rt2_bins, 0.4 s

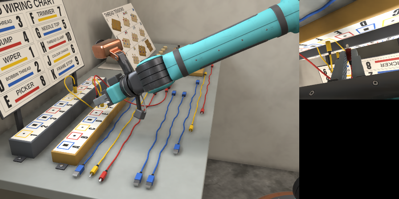R 751 108 83, 83 -18 -53, 21 98 0, 11. Base. Camera 359 842 455, 28 -87 -41, -95 -31 0

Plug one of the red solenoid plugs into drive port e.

0 132 126 123 127 125 132 255 128 128 128
